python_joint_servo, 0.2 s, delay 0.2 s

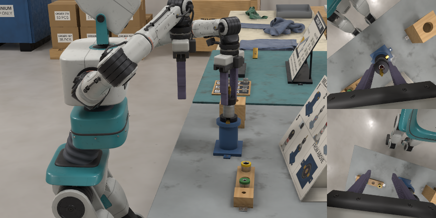R joints 140 56 -100 108 127 -111 56, 339 -269 299, 0 0 -100, 0 100 0, 76. L joints 107 -4 -87 54 -77 101 -156, 504 -47 193, 0 0 -100, 59 81 0, 49. Torso joints 332. Base. Camera 337 -1846 805, -3 94 -34, 100 2 -3
right.servo_j([2.446, 0.984, -1.749, 1.885, 2.218, -1.941, 0.980])
right.gripper.move(0.076)
left.servo_j([1.869, -0.072, -1.517, 0.951, -1.339, 1.767, -2.717])
left.gripper.move(0.049)
torso.move(0.332)
base.move(0.000, 0.000, 0.000)

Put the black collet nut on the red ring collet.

right.servo_j([2.447, 0.985, -1.748, 1.886, 2.218, -1.941, 0.981])
left.servo_j([1.868, -0.072, -1.518, 0.952, -1.341, 1.765, -2.712])
left.gripper.move(0.064)
